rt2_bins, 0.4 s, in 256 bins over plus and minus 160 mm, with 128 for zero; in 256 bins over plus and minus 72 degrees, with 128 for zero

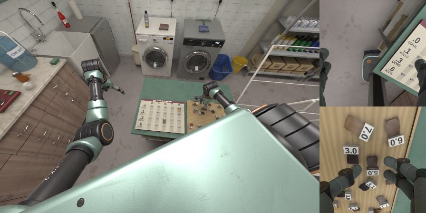R 376 -538 69, -4 -15 -99, 90 -44 3, 33, tips 0 -26 145, 12 25 146, -12 24 146. L 615 91 252, 0 0 -100, 0 -100 0, 126, tips 0 75 145, 12 -74 147, -12 -74 147. Base. Head -24 60. Camera 115 -29 830, 45 -20 -87, -41 -91 0

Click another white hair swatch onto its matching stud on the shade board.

0 114 101 121 125 128 107 186 128 128 128 128 128 128 128 128 128 128 128 128 128 128 128 0 128 128 128 128 128 128 128 128 128 128 128 128 128 128
